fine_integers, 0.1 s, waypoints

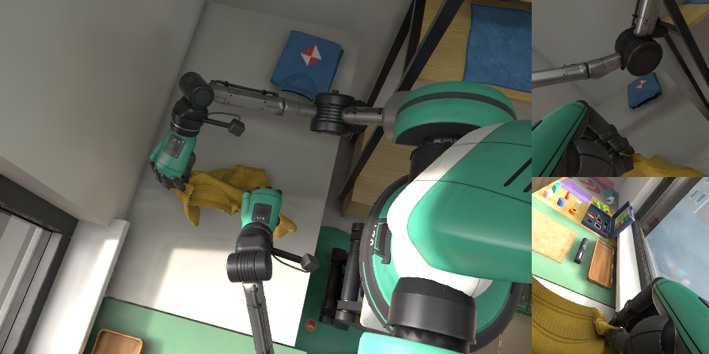R 497 -56 299, 4 17 -99, 26 95 17, 0, tips 19 41 125, 22 56 127, 4 46 125, -13 47 122, -28 49 109. L 294 -48 298, 2 -26 -96, -8 96 -26, 0, tips 16 -41 124, 22 -51 126, 4 -48 125, -12 -47 122, -28 -49 109. Base. Camera 247 195 1199, 8 -32 -94, -97 -24 0
49746,-5561,29919,4071,30895,2690,0,1906,4141,12467,2192,5607,12723,393,4641,12500,-1280,4731,12159,-2799,4929,10872,29431,-4825,29750,-1228,31003,-4171,0,1587,-4053,12426,2230,-5147,12605,399,-4794,12473,-1243,-4677,12200,-2791,-4878,10895,0,0,0

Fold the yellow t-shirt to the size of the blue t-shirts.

50336,-1503,34606,4021,30534,4407,0,2193,8578,9531,1796,2355,11082,548,3573,11793,-1262,4734,12115,-2792,4978,10919,30145,-751,34535,-1226,31029,-4153,0,2233,-8475,9548,1734,-2240,11002,518,-3661,11802,-1240,-4741,12191,-2784,-4972,10921,23,7,-1
